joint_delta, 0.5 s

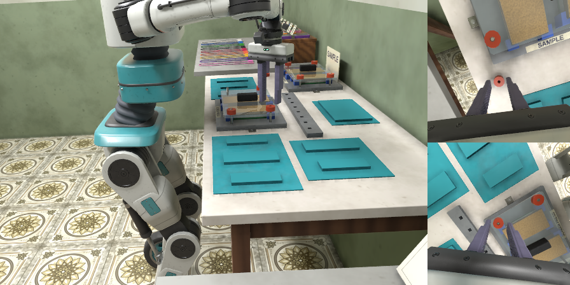R joints 101 32 -103 110 -83 80 -154, 407 -104 90, 0 0 -100, -78 63 0, 41. L joints 99 66 -117 65 -78 75 -13, 483 554 30, 0 0 -100, -17 -98 0, 39. Torso joints 347. Base. Camera 247 -1225 437, -2 92 -40, 100 0 -5

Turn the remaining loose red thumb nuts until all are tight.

L475494500493505477498500 B500500500
